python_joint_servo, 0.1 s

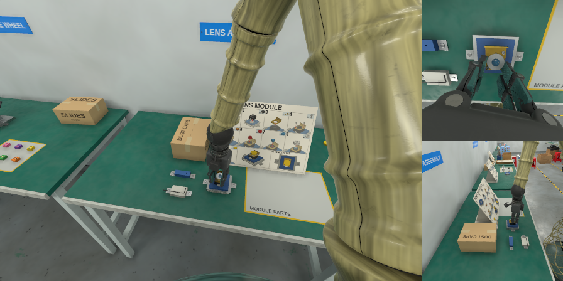R joints 142 0 7 126 -15 -17 59, 579 -165 67, -1 0 -100, -62 -78 0, 32. Torso joints 610. Base. Camera 132 -22 667, 73 -19 -65, -25 -97 0
arm.servo_j([2.487, -0.002, 0.127, 2.208, -0.258, -0.299, 1.023])
arm.gripper.move(0.032)
torso.move(0.610)
base.move(0.000, 0.000, 0.000)

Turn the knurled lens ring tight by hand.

arm.servo_j([2.486, -0.058, 0.102, 2.192, -0.050, -0.294, 1.301])
arm.gripper.move(0.000)
